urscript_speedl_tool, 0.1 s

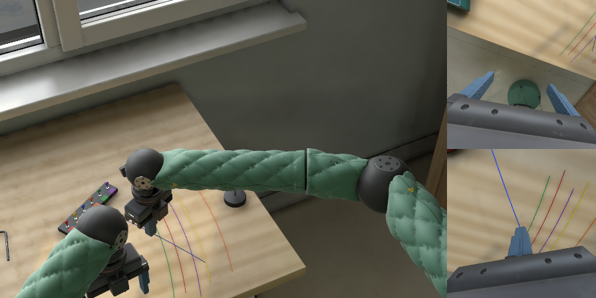R -184 1344 1113, -3 100 2, 60 0 80, 0. L -217 1195 815, 0 100 0, 85 0 53, 110. Camera 2152, -1 70 72, 100 1 0

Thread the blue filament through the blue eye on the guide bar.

speedl(in_tool([0.065, -0.019, 0.003, 0.03, 0.01, -0.08]), a=5) # right
rq_move(255) # right
speedl(in_tool([-0.001, -0.003, 0.000, 0.00, 0.00, 0.00]), a=5) # left
rq_move(0) # left
